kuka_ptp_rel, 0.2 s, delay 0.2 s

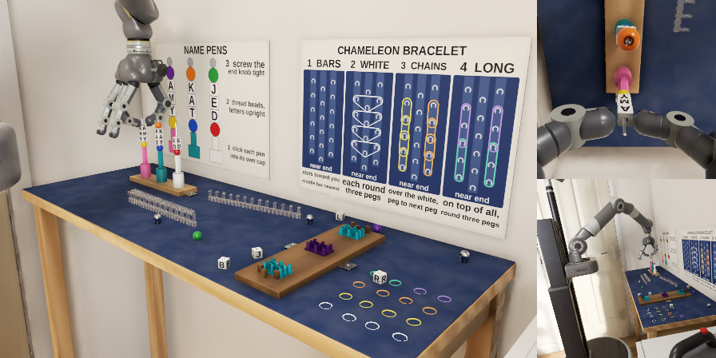R joints -4 48 32 78 -47 74 -152, 645 264 147, -3 0 -100, -99 15 3, 15, tips 0 -22 158, 30 95 176, 0 16 160, -30 95 176. Torso joints 761. Base. Camera -156 -706 336, 78 57 -26, 59 -81 0

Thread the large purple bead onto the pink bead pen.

PTP_REL {A1 4.87, A2 -3.68, A3 -0.66, A4 2.89, A5 3.09, A6 -0.10, A7 3.10}
GRIP(24.1)
SET_thumb({thumb_x 0.0, thumb_y 1.1, thumb_z 0.0})
SET_index({index_x 0.0, index_y 6.9, index_z -4.9})
SET_ring({ring_x 0.0, ring_y 7.4, ring_z -5.3})
